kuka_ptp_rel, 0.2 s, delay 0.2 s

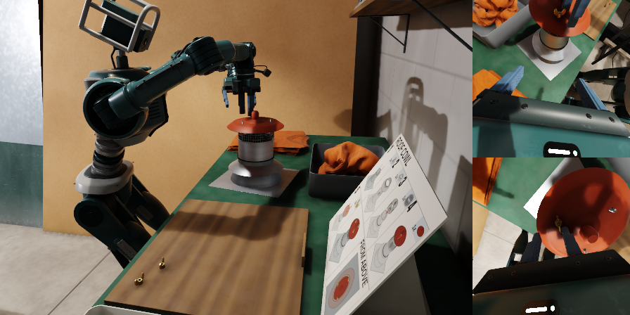R joints 119 12 -102 83 -62 88 36, 451 -3 1056, 0 -1 -100, 53 -85 1, 42. L joints 129 63 -124 109 -38 55 -54, 441 173 1056, 11 -71 -69, -99 -15 1, 104. Torso joints 347. Base. Camera 362 -1237 1311, 4 94 -33, 100 -5 -3

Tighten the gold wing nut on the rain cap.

R: PTP_REL {A1 -0.48, A2 -2.16, A3 0.18, A4 -2.53, A5 -0.20, A6 0.19, A7 -0.61}
L: PTP_REL {A1 -0.06, A2 -0.18, A3 0.01, A4 -0.09, A5 0.03, A6 -0.05, A7 0.03}
